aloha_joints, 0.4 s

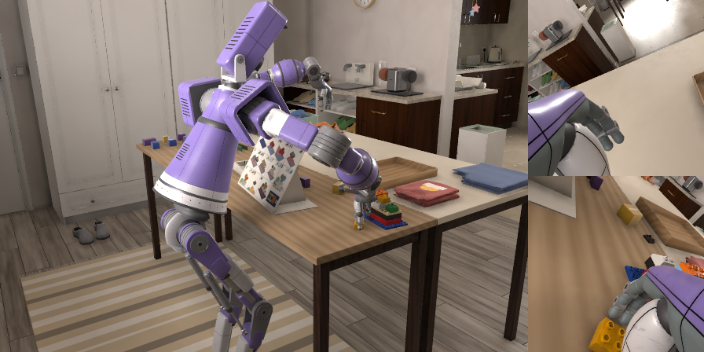R joints 54 84 -67 108 101 -27 -44, 380 -321 821, -1 0 -100, 65 76 0, 46, tips 15 16 124, 23 78 125, 6 78 125, -10 40 66. L joints 119 34 -82 57 61 -77 48, 702 289 1114, 0 0 -100, -91 -41 0, 43, tips 15 -17 124, 24 -75 125, 6 -75 125, -10 -40 66. Torso joints 454. Base. Camera -704 -1502 1498, 49 82 -30, 85 -52 -3
[2.075, 0.595, -1.431, 0.994, 1.062, -1.336, 0.836, 0.45, 0.015, -0.017, 0.124, 0.024, -0.075, 0.125, 0.006, -0.075, 0.125, -0.010, -0.040, 0.066, 0.947, 1.458, -1.162, 1.881, 1.768, -0.469, -0.767, 0.48, 0.015, 0.016, 0.124, 0.023, 0.078, 0.125, 0.006, 0.078, 0.125, -0.010, 0.040, 0.066, 0.454, 0.000, 0.000, 0.000]

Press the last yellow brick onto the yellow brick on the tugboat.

[2.075, 0.594, -1.431, 0.994, 1.062, -1.336, 0.836, 0.45, 0.015, -0.018, 0.124, 0.024, -0.076, 0.125, 0.006, -0.076, 0.125, -0.010, -0.040, 0.066, 0.946, 1.458, -1.163, 1.881, 1.766, -0.467, -0.767, 0.26, 0.015, 0.029, 0.124, 0.023, 0.065, 0.125, 0.006, 0.066, 0.125, -0.010, 0.041, 0.066, 0.454, 0.000, 0.000, 0.000]
